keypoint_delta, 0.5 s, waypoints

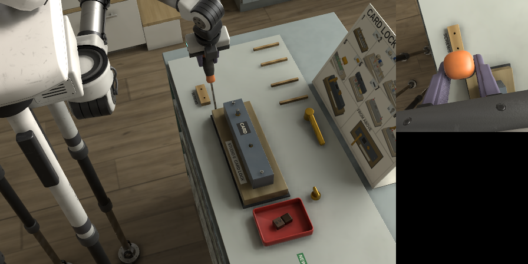R -67 969 1064, -8 95 30, 97 0 24, 32. Base. Camera 2013, -7 77 64, 100 10 0

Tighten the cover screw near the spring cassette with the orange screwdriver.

R505481482528512430510512426 B500500500
